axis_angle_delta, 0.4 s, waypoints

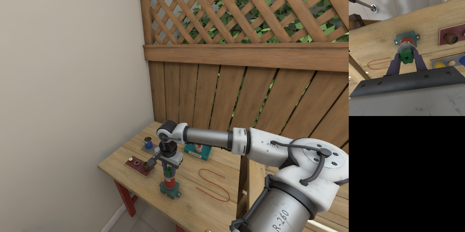R 593 54 165, 0 0 -100, 43 90 0, 34. Base. Camera 260 6 650, 86 6 -50, 7 -100 0

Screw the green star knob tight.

position: 0.2 0.0 0.0; rotation: 0.00 0.00 -1.00 45.3; gripper: 2.4
base: 0.0 0.0 0.0
